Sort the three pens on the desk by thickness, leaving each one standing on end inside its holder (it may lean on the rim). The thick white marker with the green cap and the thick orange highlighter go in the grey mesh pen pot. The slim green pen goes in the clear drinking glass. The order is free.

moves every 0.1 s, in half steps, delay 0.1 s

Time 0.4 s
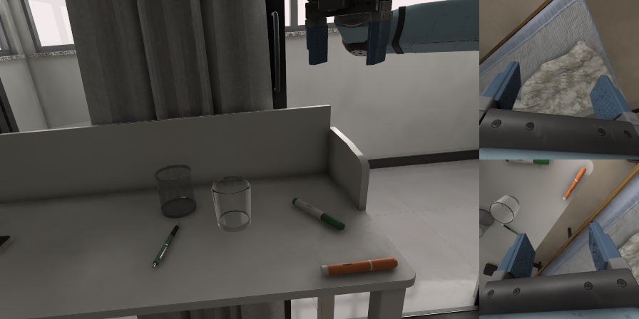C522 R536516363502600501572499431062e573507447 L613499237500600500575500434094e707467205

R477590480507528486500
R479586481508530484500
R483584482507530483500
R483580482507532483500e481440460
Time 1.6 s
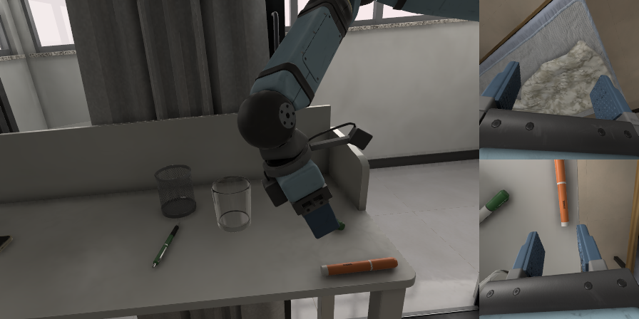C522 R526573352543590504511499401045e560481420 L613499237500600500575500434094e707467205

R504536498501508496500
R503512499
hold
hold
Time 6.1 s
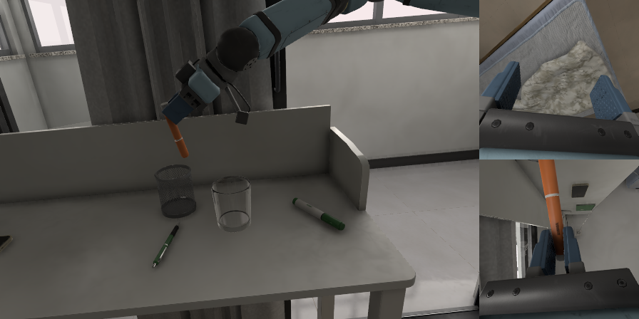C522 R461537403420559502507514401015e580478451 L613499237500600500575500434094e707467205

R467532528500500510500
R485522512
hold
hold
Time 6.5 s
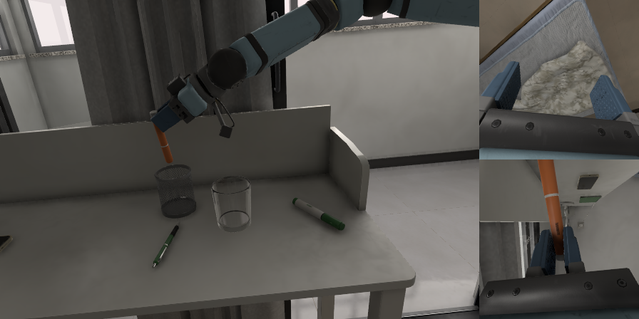C522 R454542409416554502507515401015e578485451 L613499237500600500575500434094e707467205

R500500500
hold
hold
hold
R496522502
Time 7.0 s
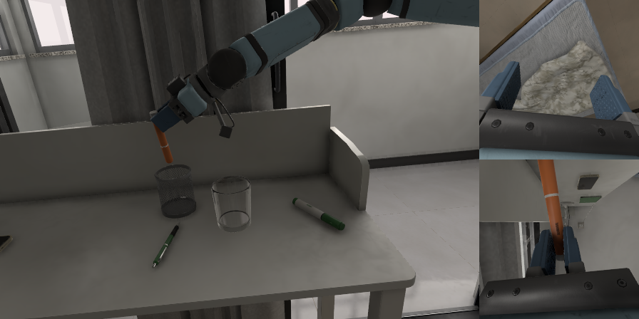C522 R454542409416554502507515401015e578486451 L613499237500600500575500434094e707467205

R492550504
R490574508
R491584506
R496582502
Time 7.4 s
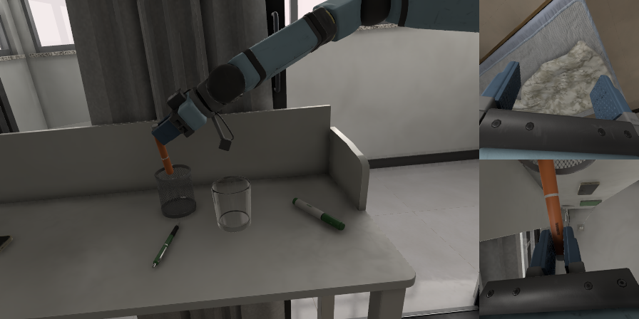C522 R453552410416554502507515401015e576492450 L613499237500600500575500434094e707467205

R499574502
R500554500
R500534500500500500515
R502516501
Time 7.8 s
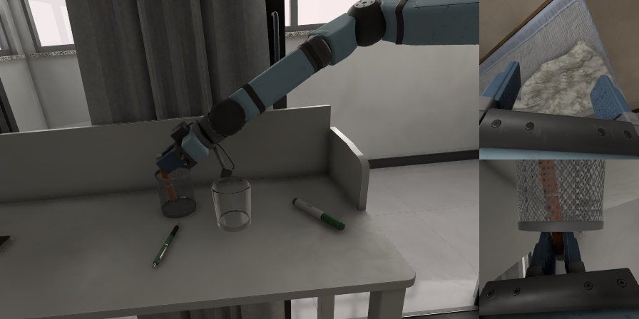C522 R452568410416554502507514401015e574502448 L613499237500600500575500434094e707467205

hold
R500500500
hold
hold
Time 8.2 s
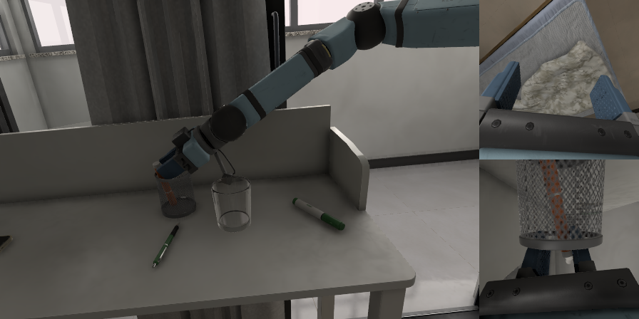C522 R452570410416554502507515401030e573503448 L613499237500600500575500434094e707467205

hold
R508478498
R519454493
R539434485
R562428477498502499516
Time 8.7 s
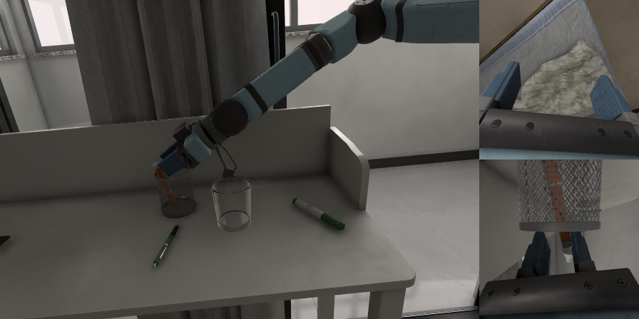C522 R454565410416554502507515401030e574498449 L613499237500600500575500434094e707467205

R578438471497512498500
R587454465493520496500
R591470462493526493500
R591480462493530493500
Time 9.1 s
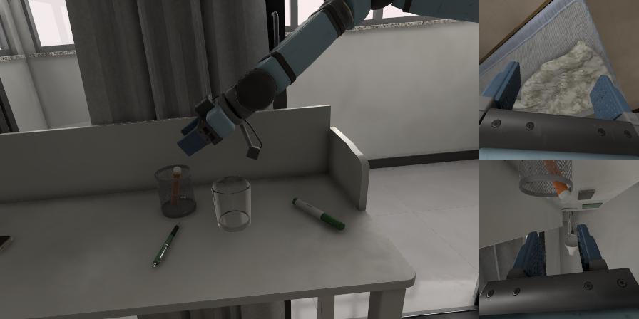C522 R470552403417555507499512401046e581480452 L613499237500600500575500434094e707467205

R591490462491532492500
R590498464491534492500e503492499
R587504465491534492500
R586508466490536490500
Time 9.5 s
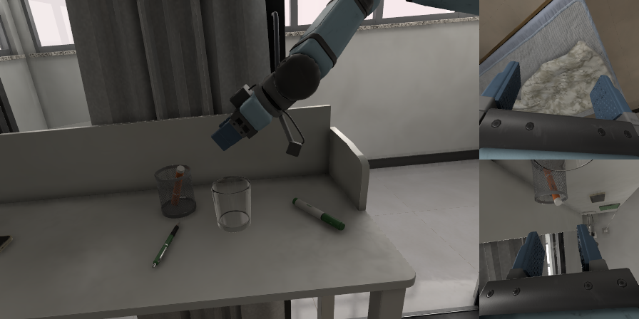C522 R490549395424560523476506403046e583476453 L613499237500600500575500434094e707467205

R584514465490536490500
R584518465491534492500
R584522465491534492500
R586526466491536492500
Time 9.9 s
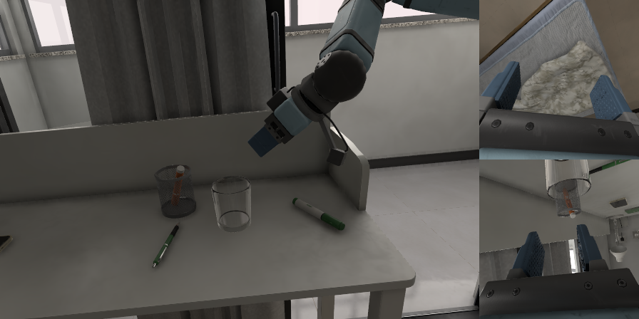C522 R509551388436567537452502412046e581481453 L613499237500600500575500434094e707467205

R586534466491536492500
R586540466491534492500
R585550468491532492500
R580558472491532492500
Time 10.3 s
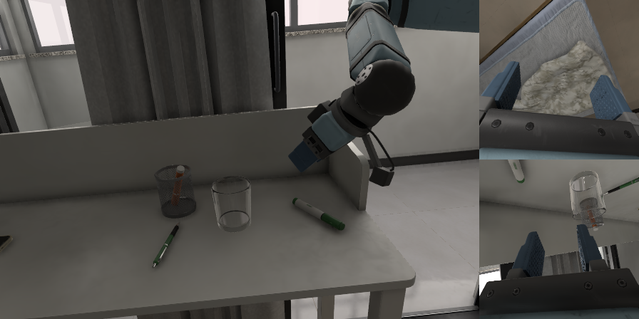C522 R528558381451573547431500428046e576493451 L613499237500600500575500434094e707467205

R569574479491528492500
R557584488494524494500
R533574498498514496500
R508552506498504499500
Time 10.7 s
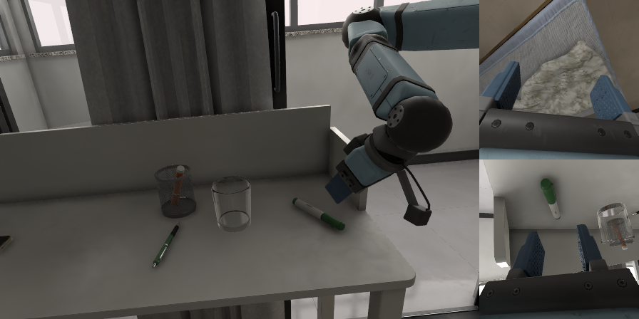C522 R543573376465578552417500445046e572508447 L613499237500600500575500434094e707467205

R501528506
hold
hold
hold
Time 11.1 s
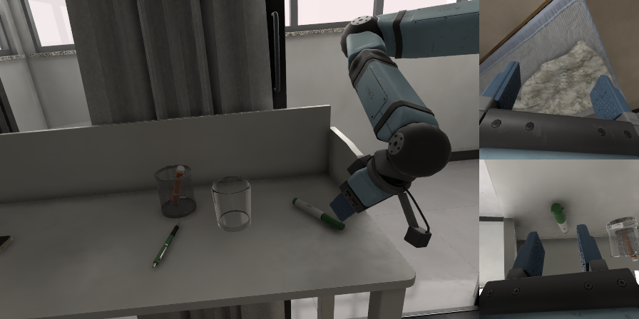C522 R545581377467579552416500446046e572511446 L613499237500600500575500434094e707467205

R492518512
R484538523
R483546529
R484542528
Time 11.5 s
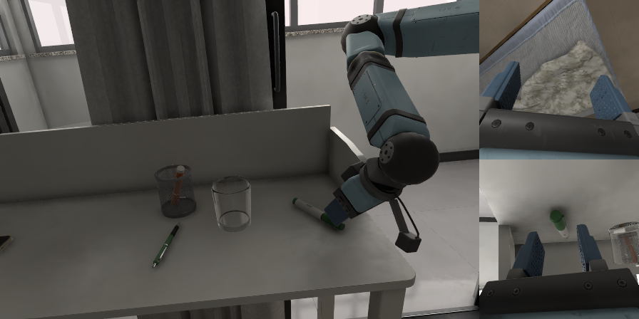C522 R543586380467579552416500446046e572510447 L613499237500600500575500434094e707467205

R487532520
R491520513
R496510507
hold
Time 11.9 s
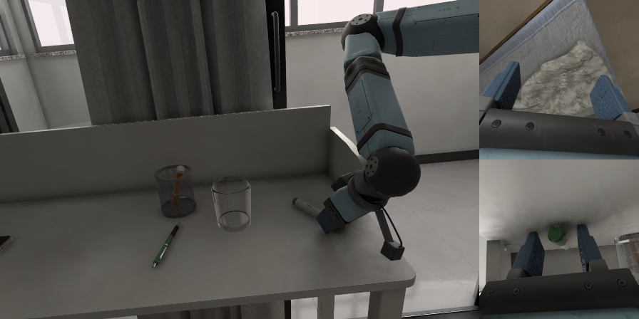C522 R540592384467579552416500446046e573509447 L613499237500600500575500434094e707467205

R499502502
R499502502500500500460
R499502502500500500460
R499502502500500500460
R499502502500500500475
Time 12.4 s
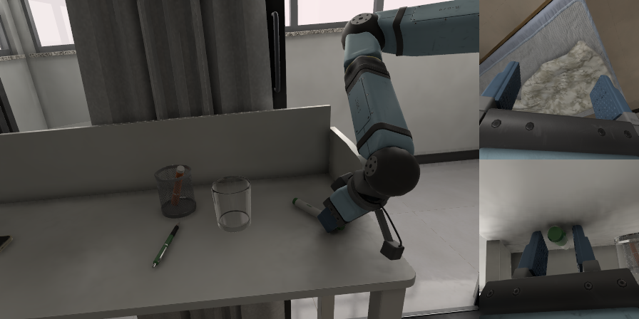C522 R540592384467579552416500446025e573509447 L613499237500600500575500434094e707467205

hold
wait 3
R498482499
R496460499501498498500
R487442501506488492500
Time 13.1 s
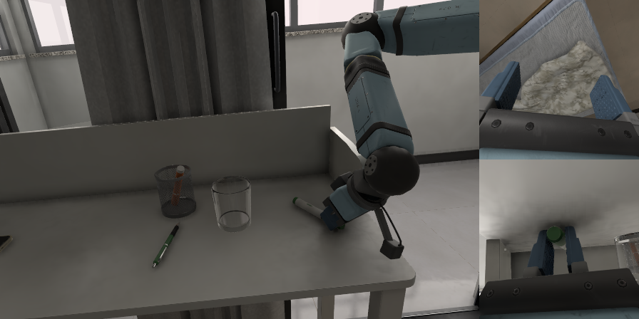C522 R540591384467579552416500446019e573508447 L613499237500600500575500434094e707467205

R479438503512478486500
R471444504514472483500
R467452509515472481500
R466458511515472481500
